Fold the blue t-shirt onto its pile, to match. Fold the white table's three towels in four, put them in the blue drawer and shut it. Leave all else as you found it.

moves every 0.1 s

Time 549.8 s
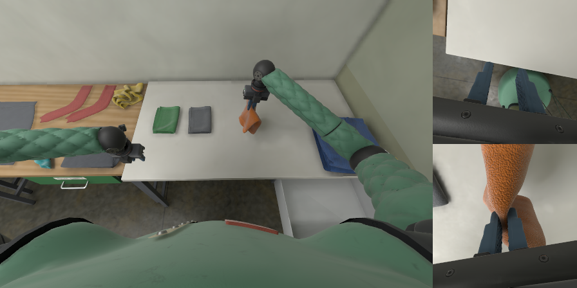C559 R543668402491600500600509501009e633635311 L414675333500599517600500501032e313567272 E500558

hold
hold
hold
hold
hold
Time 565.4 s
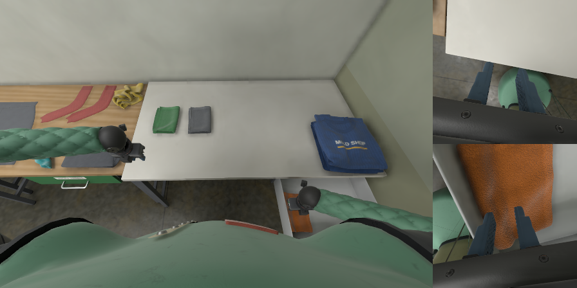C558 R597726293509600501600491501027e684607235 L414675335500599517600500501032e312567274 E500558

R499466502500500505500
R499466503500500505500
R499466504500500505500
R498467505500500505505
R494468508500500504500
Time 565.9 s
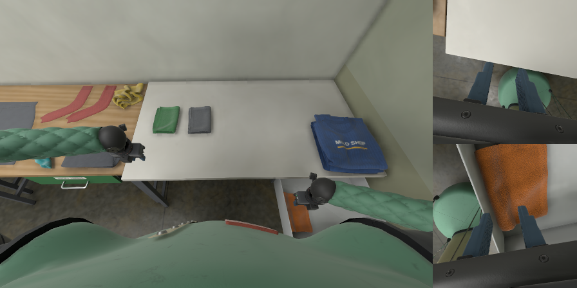C558 R597708295500600501600500501036e690592237 L414675335500599517600500501032e312567274 E500558

R490470511500500504503
R485473513500500504500
R482476515500500503500
R478479516500500503500
R476482517500500503504
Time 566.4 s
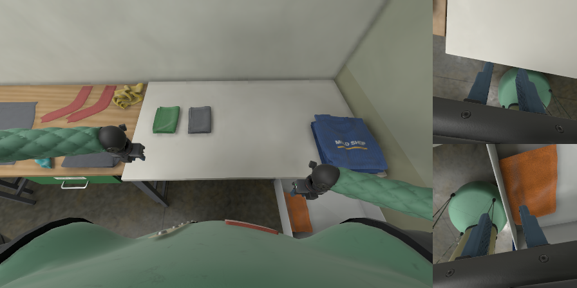C558 R589695303494600500600506501039e690592240 L414675335500599517600500501032e312567274 E500558

R475484518500500503500
R475486518500500503500
R480490514500500502500
R485493510
R492496505500500501500
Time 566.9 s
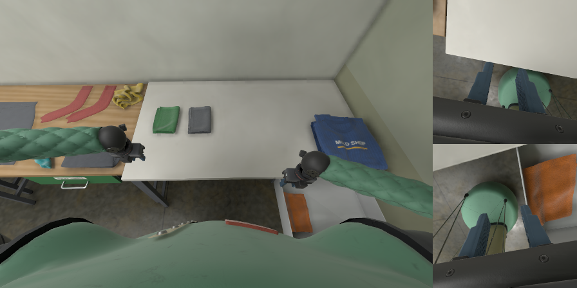C558 R577689311490600500600510501043e685603244 L414675334500599517600500501032e312567274 E500558

hold
hold
hold
R494498506e495510509
R486497515500500500503
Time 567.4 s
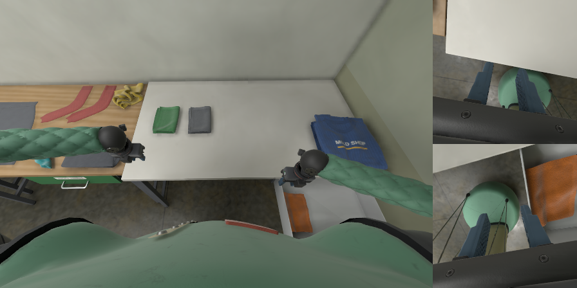C558 R576689312490599500599510501043e684605246 L414675334500599517600500501032e312567274 E500558

R477496526
R471496532500500501500
R468496535
R468496535501500501500
R469497535501500501500
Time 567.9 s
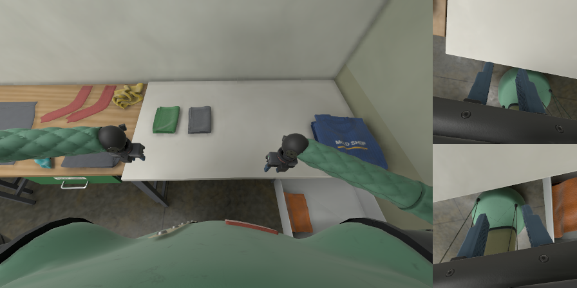C559 R561687329488599500599512501046e672624258 L414675334500599517600500501032e312567273 E500558

R469497535
R468497536500500501500
R469497536500500501503
R469498537
R471498536501500501500
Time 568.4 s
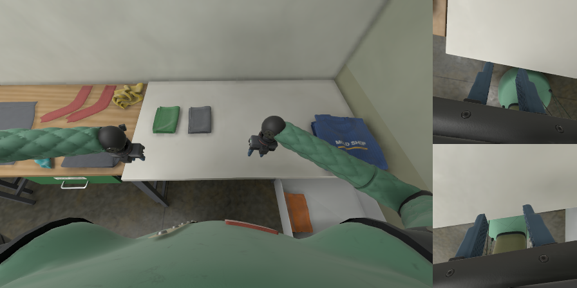C559 R545686348487599499599513501049e654639275 L414675334500599517600500501032e312567273 E500558

R470498536
R470498536
R470498536500500501500
R470498536
R471498536501500501500
